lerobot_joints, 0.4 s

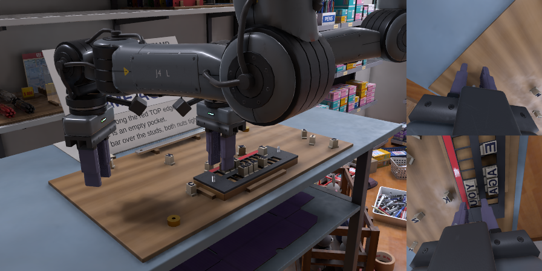R joints -1 1 -63 91 45 -90 110, 251 54 857, 0 0 -100, -100 3 0, 28. L joints -14 0 3 107 13 -92 17, 345 284 876, 0 0 -100, 55 -83 0, 28. Torso joints 595. Base. Camera -245 574 1177, 68 -65 -34, -70 -72 -3
{"right_j1.pos": -0.8, "right_j2.pos": 1.0, "right_j3.pos": -63.1, "right_j4.pos": 91.2, "right_j5.pos": 44.5, "right_j6.pos": -89.7, "right_j7.pos": 110.2, "right_grip.pos": 30, "left_j1.pos": -14.4, "left_j2.pos": -0.4, "left_j3.pos": 3.3, "left_j4.pos": 106.8, "left_j5.pos": 13.2, "left_j6.pos": -92.3, "left_j7.pos": 16.9, "left_grip.pos": 30, "t1.pos": 594.6, "forward.pos": 0.0, "left.pos": 0.0, "turn_left.pos": 0.0}

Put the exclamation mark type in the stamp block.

{"right_j1.pos": -5.2, "right_j2.pos": 10.8, "right_j3.pos": -57.9, "right_j4.pos": 104.0, "right_j5.pos": 35.4, "right_j6.pos": -92.4, "right_j7.pos": 92.4, "right_grip.pos": 30, "left_j1.pos": -13.9, "left_j2.pos": 3.1, "left_j3.pos": -10.3, "left_j4.pos": 106.4, "left_j5.pos": 16.7, "left_j6.pos": -92.1, "left_j7.pos": 27.5, "left_grip.pos": 34, "t1.pos": 594.6, "forward.pos": 0.0, "left.pos": 0.0, "turn_left.pos": 0.0}
